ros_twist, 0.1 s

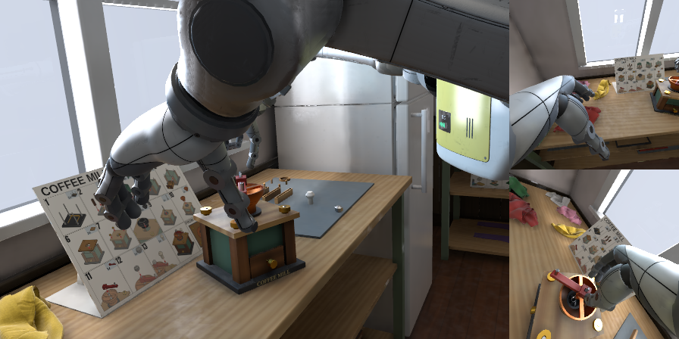R 551 -157 259, 1 4 -100, 100 9 2, 33, tips 15 26 134, 26 75 136, 7 76 136, -11 43 71. L 582 419 342, -9 -50 -86, -94 33 -10, 104, tips 9 10 133, 25 -112 135, 6 -113 135, -11 -113 131. Base. Camera 514 845 473, 0 -97 -23, -100 2 -8

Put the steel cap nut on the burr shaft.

right_twist: {linear: {x: 0.000, y: 0.000, z: 0.000}, angular: {x: 0.00, y: 0.00, z: 0.00}}
right_gripper: {position: 0.033}
right_thumb: {thumb_x: 0.000, thumb_y: 0.000, thumb_z: 0.000}
right_index: {index_x: 0.000, index_y: 0.000, index_z: 0.000}
right_middle: {middle_x: 0.000, middle_y: 0.000, middle_z: 0.000}
right_ring: {ring_x: 0.000, ring_y: 0.000, ring_z: 0.000}
left_twist: {linear: {x: 0.000, y: 0.000, z: 0.000}, angular: {x: 0.00, y: 0.00, z: 0.00}}
left_gripper: {position: 0.104}
left_thumb: {thumb_x: 0.000, thumb_y: 0.000, thumb_z: 0.000}
left_index: {index_x: 0.000, index_y: 0.000, index_z: 0.000}
left_middle: {middle_x: 0.000, middle_y: 0.000, middle_z: 0.000}
left_ring: {ring_x: 0.000, ring_y: 0.000, ring_z: 0.000}
cmd_vel: {linear: {x: 0.000, y: 0.000}, angular: {z: 0.00}}
